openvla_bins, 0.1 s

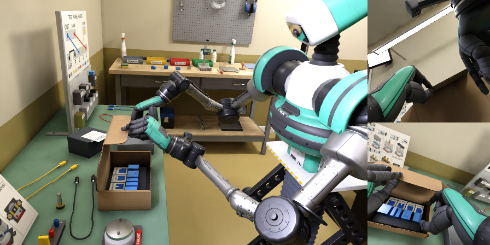R -148 32 947, -14 99 6, -99 -14 0, 28, tips 15 16 124, 15 75 125, 7 43 74, -10 40 66, -22 39 59. L -177 25 824, -98 13 17, 19 90 39, 0, tips 15 -40 124, 16 -53 126, 6 -45 62, -10 -43 56, -22 -41 51. Base. Camera 570, 6 -92 -38

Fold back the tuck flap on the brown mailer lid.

128 128 128 128 128 128 54 128 128 128 128 128 128 128 128 128 128 128 128 128 128 128 129 129 129 128 129 126 0 127 132 129 127 123 130 128 128 128 128 128 128 128 128 128 128 128 128
